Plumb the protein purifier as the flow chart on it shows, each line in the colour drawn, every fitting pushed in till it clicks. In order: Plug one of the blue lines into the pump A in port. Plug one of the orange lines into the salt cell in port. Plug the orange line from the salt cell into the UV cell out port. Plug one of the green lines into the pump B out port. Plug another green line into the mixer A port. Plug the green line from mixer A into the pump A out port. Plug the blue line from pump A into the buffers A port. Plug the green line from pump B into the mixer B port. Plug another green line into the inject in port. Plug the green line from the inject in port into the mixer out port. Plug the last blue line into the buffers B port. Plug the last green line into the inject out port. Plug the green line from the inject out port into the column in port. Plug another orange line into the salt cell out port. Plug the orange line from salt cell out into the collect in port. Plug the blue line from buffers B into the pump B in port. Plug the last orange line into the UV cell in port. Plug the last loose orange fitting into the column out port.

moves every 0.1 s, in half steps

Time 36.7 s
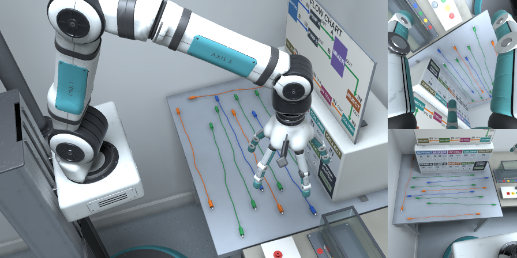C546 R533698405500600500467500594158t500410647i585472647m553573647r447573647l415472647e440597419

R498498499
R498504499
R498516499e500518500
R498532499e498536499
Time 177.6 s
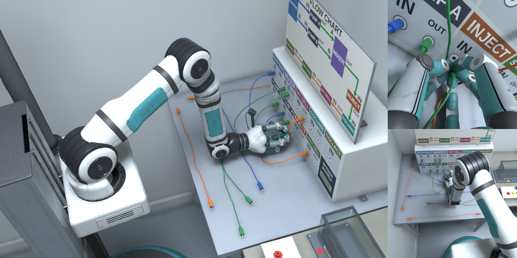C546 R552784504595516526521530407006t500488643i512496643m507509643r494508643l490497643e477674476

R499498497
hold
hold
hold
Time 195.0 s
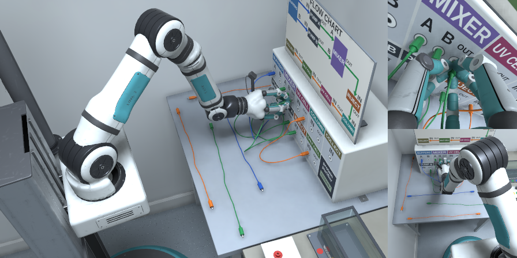C546 R552756516595522524517530406008t500487643i512496644m507509643r494510643l489495643e463648472

hold
hold
hold
R504494499501498498500
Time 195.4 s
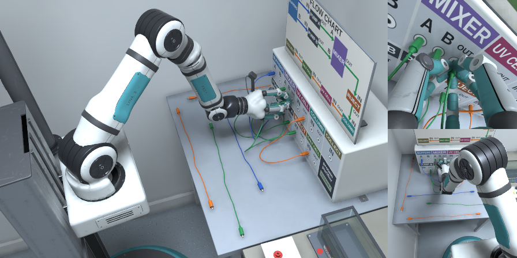C546 R552755516595521524517530406008t500487643i512496644m507509643r494510643l489495643e463649473

R503496497501498496500t500518488i475508480m484479480r515478480l525509480
R505496497501498496500t500525481i467511468m479472469r520471468l533512468
R507498498501498496500t500525480i466511467m479472468l534513467
R509498499t500525480r520471468
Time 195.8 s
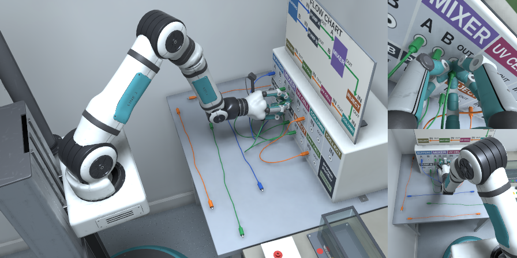C546 R552756516595519526520530407006t500489643i511497643m506508643r495509643l490496643e464649473

R513498500
R516498501
R520498503i467510468
R522498503
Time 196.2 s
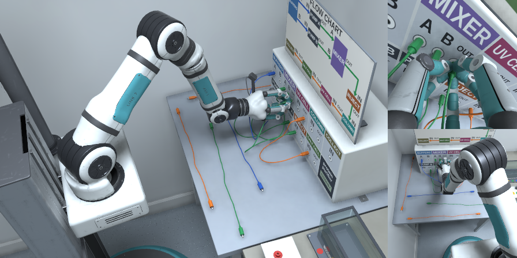C546 R553756516595519526520530407006t500489643i511497643m506509643r494509643l490496643e465650473

R522498503
R518500502
hold
hold
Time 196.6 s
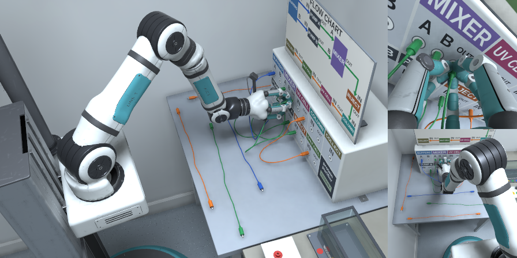C546 R554756517595519526520530407006t500489643i511497643m506509642r495509642l490496642e465650473

R508500501
R501498498t500524481i467510469m480472469r520471469l533512469
R499498497t500518488i474508479m484478479r515478479l526509479
R499498496t500504498i491502495m495493495r504493495l508503495
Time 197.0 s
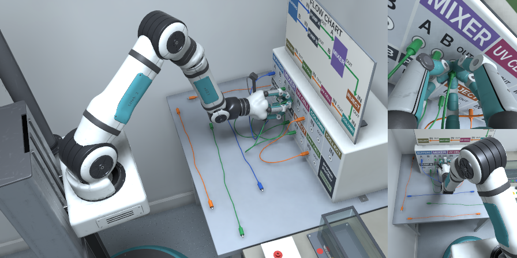C546 R553756516595519526520530407006t500488643i511497643m507508643r495509643l490496643e465650473

R499498496t500494503i505498503m503505503r496505503l494499503
R499498496t500493503i507498503m505507504r494506504l492499504
R497498497t500493503i507498503m505508504r494507504l492499504
Rt500494502r496504502
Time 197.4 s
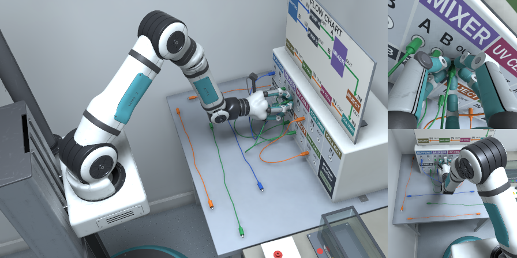C546 R553756516595519526519530407021t500482646i518494646m511515647r489515646l482494647e465650472

R492498497t500495502i501499501m501502501r499501501l498499501
R487498496t500494502i501499500m501501500r499501500l499499500
R481496494t500492502i503499500m501502500r499502500l497499500
R479494493i503499500
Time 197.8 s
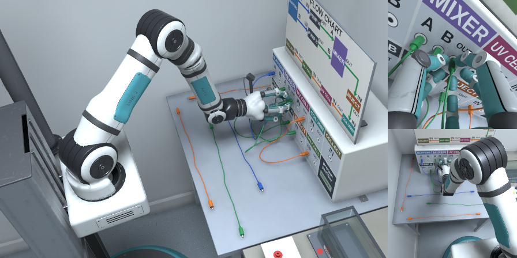C546 R550755515595519526520530407028t500477647i520493647m512517647r488517647l480494647e464649473

R483496494499500504500r499502500l498499500
R489496496495500509500t500497500
R489490496492502516500t500499500
R485484495490504524500
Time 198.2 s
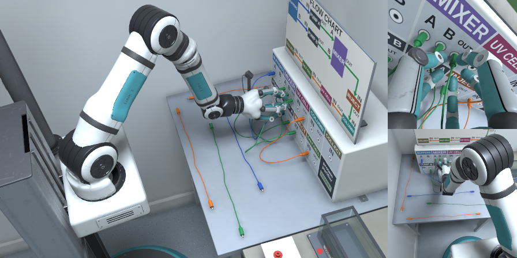C546 R547754515593529524516528405032t500473648i522493647m513518647r487518647l479493647e460644471

R480480491491504528500t500503499
R476482490491504533500t500504499
R467482485495506534500
R454482480500510532500
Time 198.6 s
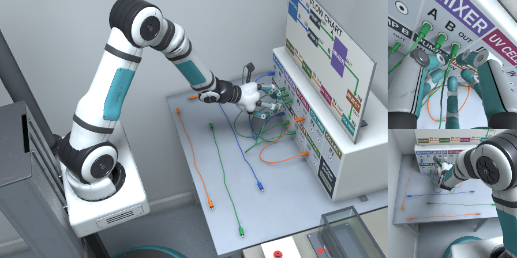C546 R541751512584551519505526404029t500477647i522493647m513518647r487518647l479493647e452633464

R436486470504516527500
R425488465503524522500
R425492458504528520500
R435498453504530518500
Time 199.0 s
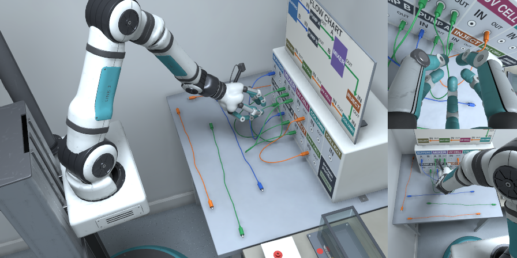C546 R525750504576564506484528405029t500477647i522493647m513518647r487518647l479493647e442625458

R458508450505532516500
R479514449505534516500
R498518449503534516500
R506522449504534514500
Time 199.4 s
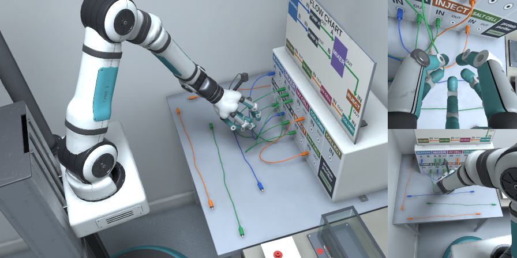C546 R521754493568573491458528414029t500477647i522493647m513518647r487518647l479493647e440624456

R511524449504534512500
R510524451506534513500
R510522451506534513500
R510520451506532513500t500502500i498501500m499498500r501498500l502501500
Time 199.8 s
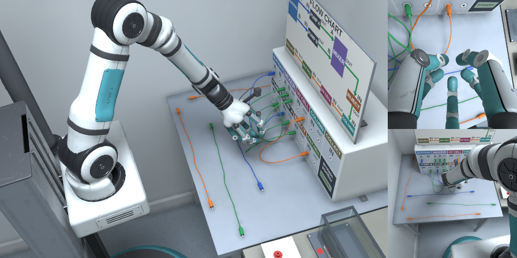C546 R523759483556580478435527429029t500477647i522493647m513518647r487518647l479493647e445626456

R509520453506532513500t500503499i496502498m497496498r502497498l504502498
R507522454508534513500t500508496i488504494m493490494r507490494l512504494
R508524458509534511500t500502499i497501499m498498499r501498499l503501499
R504526461509532511500t500505498i493502497m496494497r504495497l506502497
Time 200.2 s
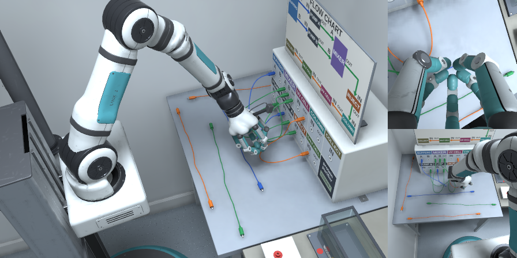C546 R525765473542586471417523450016t500483645i515495644m509512644r491513644l486496644e451628455

R500530468510532514500t500507497i491503495m494492495r506492495l509503495
R497532472510532514500t500497502i504498503m503504503r497503503l495498503
R497534476510530514500m505506504r496506504
R494536479512530515500i508498504m505507504
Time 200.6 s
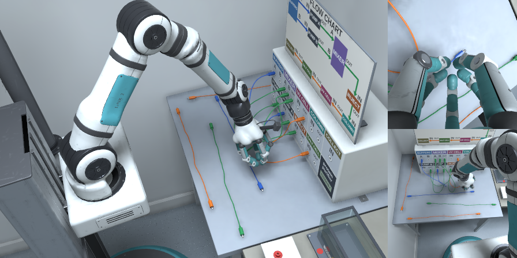C546 R524773468525592470405517473020t500481646i516494646m510514646r490514646l483494646e458632454

R495536484513530513500
R496532486513530513500l499500500
R499526491513528511500
R500522494512524508500
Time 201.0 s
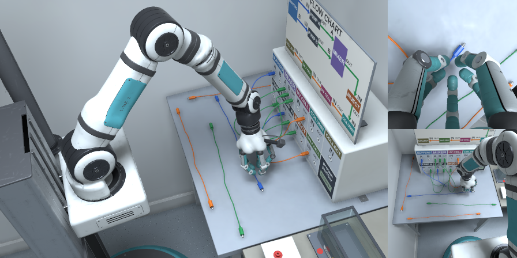C546 R523780466511596475401510495024t500480647i519494647m511516647r489516646l481494647e464636453

R497516495510518508500
R499508496507512504500
hold
hold
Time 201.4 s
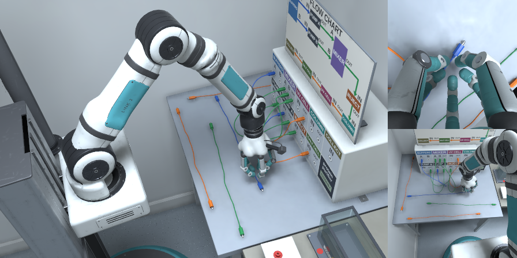C546 R523782465506597478400507503024t500480647i519494647m511516647r489516646l481494646e467638452

hold
R501514484
R503528472502500501500
R504532474
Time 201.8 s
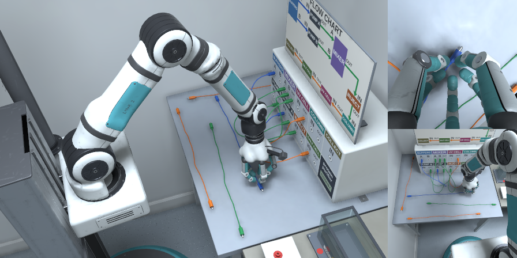C546 R524786462506598479400506503024t500480647i519494647m511516647r489516646l481494646e469639451

R504528482
R499522489
R499514496
R498510499
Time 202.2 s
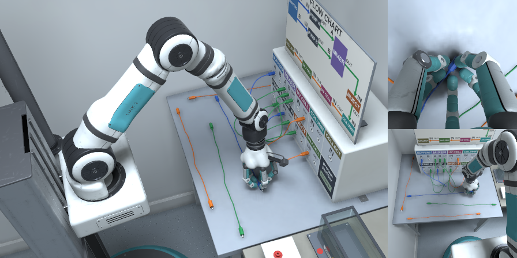C546 R524791460506598479400507503024t500480647i518494646m511516647r489516646l481494646e472642451

R499510497
R500510494
R502508488i502499502
R500508487i504498503
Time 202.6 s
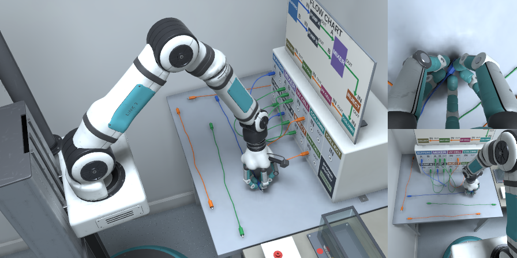C546 R525791459506597479400507503024t500480647i514496643m511516647r489516646l481494646e473643451

R499506489498500499500t500502500m499498500r500499500l501500500
R498506493488500498500t500503500i503498504r501498500l502501500
R497508497477500494500t500503498i503498502m497496497r502496498l505502498
R496506501471500492500t500505497i500500501m495494496r505494496l508503496
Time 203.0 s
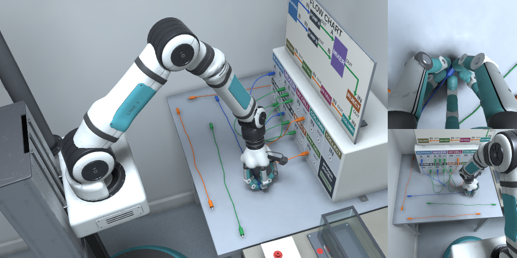C546 R525791459509594467401510502019t500483646i513495643m510513645r489515646l483494646e473645454

R495506503469500492500l507502496
R497500501475500492500
R498494499483500494500i498501499m499498499r502495498
R499490497
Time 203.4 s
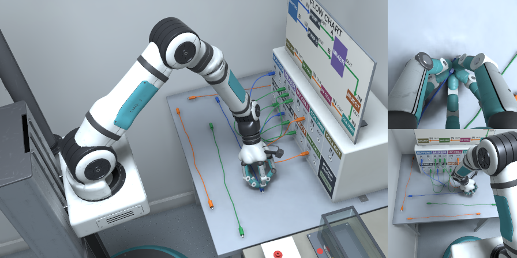C546 R525791459513587452401515500010t500486644i513496643m507509643r492512644l488495644e472649461

R498490499l502502499
R498488499496500499500
R498482499492500497500
R499472502487500496500
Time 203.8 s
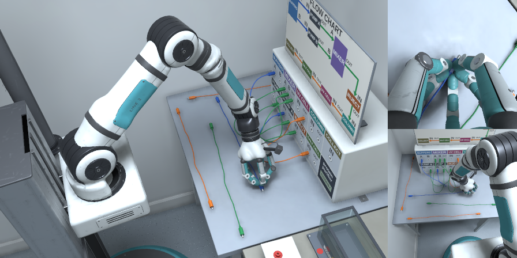C546 R524788459514585449401516499010t500486644i513496643m507509643r493512644l488495644e471648462

R499464502485500495500
R497476501491500497500
R499490497
hold
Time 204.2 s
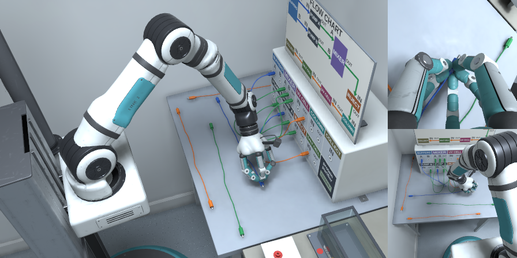C546 R524784459516581444402518498010t500486644i513496643m507509643r493512644l488495644e469647463

hold
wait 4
R498502499502500501500
R498508499504500501500
R497512501506500502500
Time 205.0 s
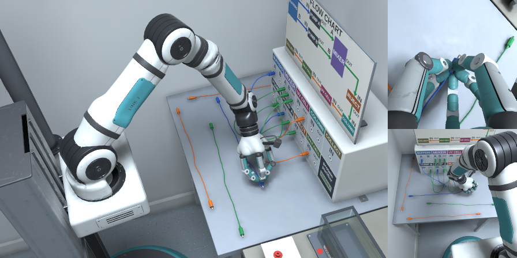C546 R524785460515582445402517498010t500486644i513496643m507509643r493512644l488495644e470647463

R497516503508500503500
R498520506510500501500
R498518506510500501500
R497514503508498503500
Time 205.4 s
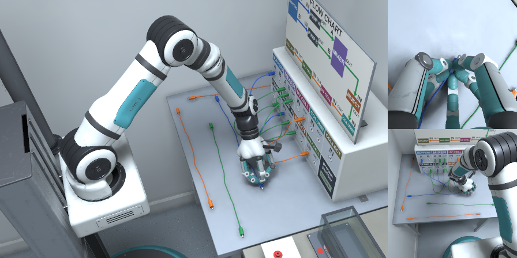C546 R524789461514585450401516500010t500486644i513496643m507509643r493512644l488495644e471648463

R497508501506498502500
R498504499t500497501i503499501m502503501r498501500l498500500
R499502497t500490503i510497503m507509503r494507502l490498502
R499500497t500486503i514496504m510514504r491511503l485496503
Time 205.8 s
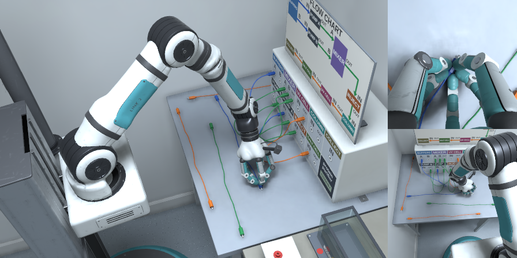C546 R524791462514587452401515499016t500483645i516495644m509512644r491513644l486495644e471649463

R498498499t500488502
R497496503i507498501m505507501r495506501
R496496505r496505501l495499501
R496496505r496504501l495499501
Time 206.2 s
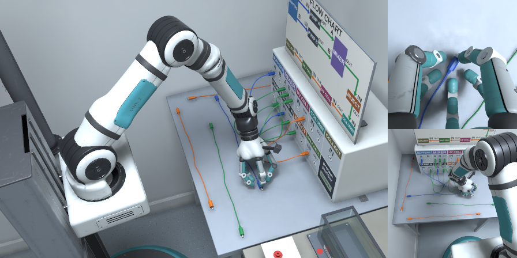C546 R524790463514587452401515499040t500471647i527492647m517523647r485522646l475491646e471649463

R496494505
R497490508r497503501l496500501
R498486506t500502500i498500500m499499500r500500501l500501500
R497486503504502501500t500506500i495501500m497496500r503496500l505502500
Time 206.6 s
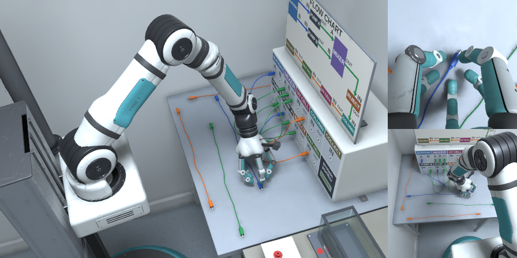C546 R523789464514587452401515499043t500471647i527491647m517523646r482525647l471491647e470648464

R497488503509502503500
R499486504517500506500t500506500i495502500m497496500r504495499l505501500
R496482505525500508500t500504500i495502500m497496500r504495500l505501500
R495478509528500509500r503496500l505501500
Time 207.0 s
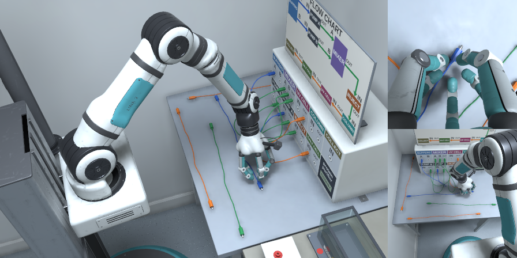C546 R523786466510592463401511501030t500478647i521493647m514519647r486519647l477493647e468643459

R495478509527500507500t500503498i496501498m498497498r502497498l505501498
R498482506520500504500t500507497i491503496m495493496r505493496l509503496
R499488502512500502500t500501500i499500500m500499500r501499500l501501500
R499494502506500500500t500498501i502499501
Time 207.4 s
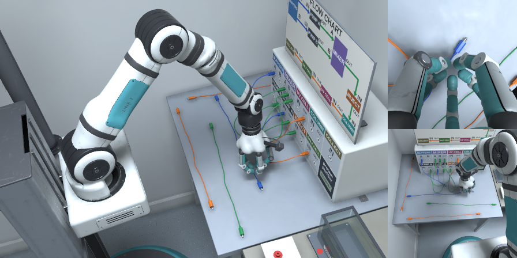C546 R522783469506597477400507502018t500484645i515495645m510513644r490514645l484495645e466638454

Rm502503502l497499502
hold
hold
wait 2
R497500497502500501500
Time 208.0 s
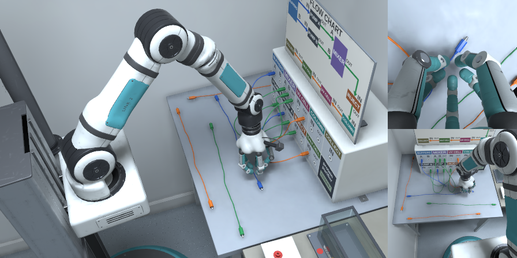C546 R522782469506597478400507503024t500480646i519494646m512516646r489516646l481494646e466638454

hold
hold
hold
R506512475500502500500
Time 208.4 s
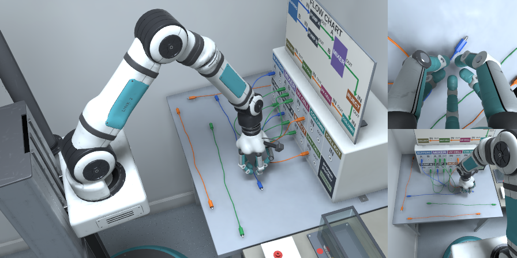C546 R522783469506597479400507503024t500480646i519494646m512516646r489516646l481494646e466638453

R513524456
R511528461
R505526478
R501522490
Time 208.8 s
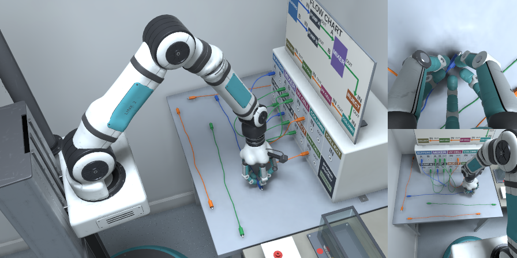C546 R524788462506598479400507504024t500480646i519494646m512516646r489516646l481494646e471641451

R499516496
R499512497
R501508498
R500506494i500500501
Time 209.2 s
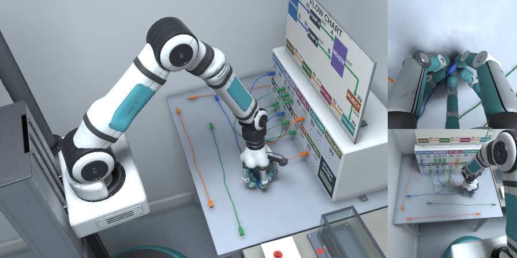C546 R524791461506597478400507504024t500480646i519494645m512516646r489516646l481494646e472643452

R501504490
R502504488
R501504490498500499500t500501500m499499500r501499500l501500500
R497504495489500496500i501499502r500499500
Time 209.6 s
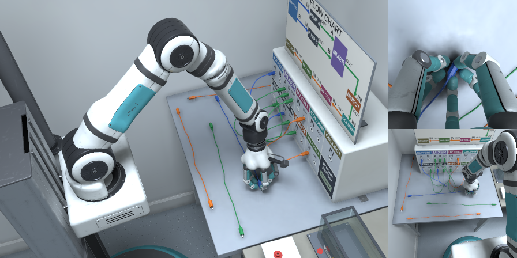C546 R525792459506597477400507504024t500480646i517494646m512516646r489516646l481494646e473643451

R497502501477500494500t500503499i498501499m497497498r503496498l505502498
R497502503471500492500t500504498i494502497m496494497r504494497l507503497
R497502503469500492500t500504498
R497496503475500492500t500504498i493502496m497495497r503495497l505502497
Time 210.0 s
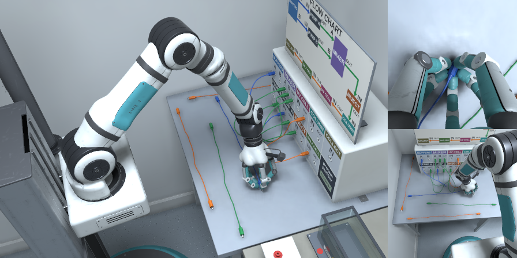C546 R525792460510592462401512502015t500483645i517495645m509512644r491513645l486495645e473648459

R497492501483500494500t500502499i495502497m499498499r502496498l503502498
R498490499491500497500t500502499i494502497m497497498r503495497l505502497
R499490497t500502499m497497498l505502497
R499488497496500499500
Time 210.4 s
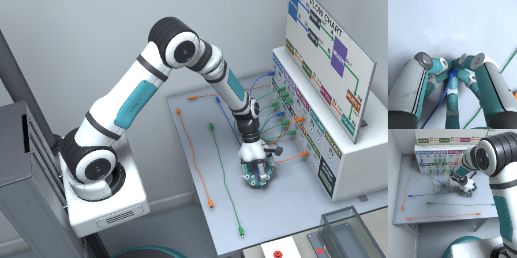C546 R524790460513586451401516500011t500486644i514495644m508510643r493511644l487495644e472649462

R498482499492500497500t500502499
R499472502489500496500i495502497
R499466502485500495500
R498476499
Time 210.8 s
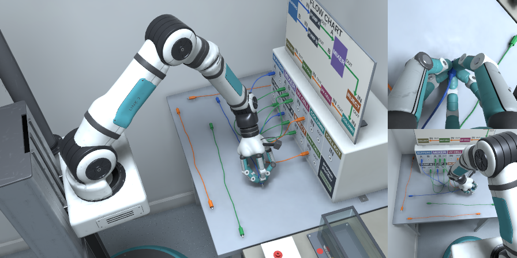C546 R525785460516582444402518499010t500486644i513495644m508510643r493510644l488495644e470648464

R498490499m498497498
hold
R499498497
Rt500504498i492503495m496495496r505494496l508504496
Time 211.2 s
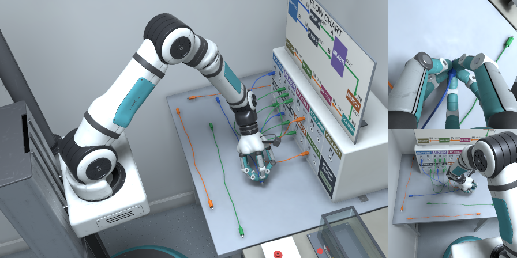C546 R524784460516581443402518499010t500486644i513495644m508510643r493510644l488495644e469647464

R497494501498496499500t500511494i483506489m490487490r510486489l516507489
R496488505496490499500t500512493i482506488m490486489r511485488l518507488
R495482515493482496500i481506487m489486488r510485487
R496476526491474495500t500512493m489485488r511484487l518507487
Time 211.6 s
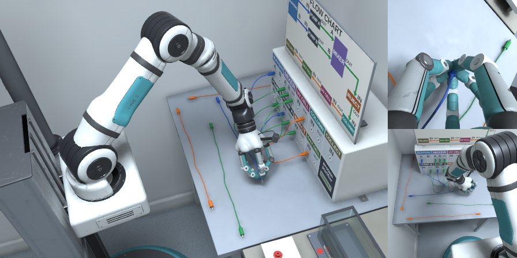C546 R524782462521579442402520491008t500488643i512496643m507509643r494509643l489496643e467646465

R496472539490470492500t500512492i480506485m489484486r511484486l519507486
R496472545491466491500t500513492i479507485m488484486r511483486l520508486
R496472551491464491500t500514491i478507484m488483485r512482485l520508485
R496472556491464491500t500514490i477507483m487482484r512482484l521509484
